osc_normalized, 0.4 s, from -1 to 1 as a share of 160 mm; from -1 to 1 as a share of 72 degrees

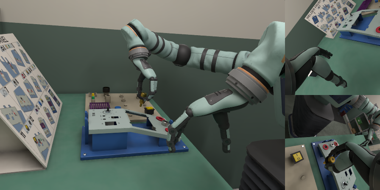R 560 -189 95, 17 -4 -98, -52 84 -13, 23, tips 13 22 104, 20 57 105, 6 58 105. L 503 132 103, 0 0 -100, -99 15 0, 81, tips 13 10 103, 17 -88 105, 3 -88 105. Base. Camera 661 447 294, -15 -94 -29, -99 13 7

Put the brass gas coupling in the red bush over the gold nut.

[-0.204, 0.348, -0.004, -0.026, -0.030, 0.228, 0.79, 0.000, 0.000, 0.000, 0.000, 0.000, 0.000, 0.000, 0.000, 0.000, 0.000, 0.000, 0.000, 0.000, 0.000, 0.000, -1.00, 0.000, 0.000, 0.000, 0.000, 0.000, 0.000, 0.000, 0.000, 0.000, 0.000, 0.000, 0.000]
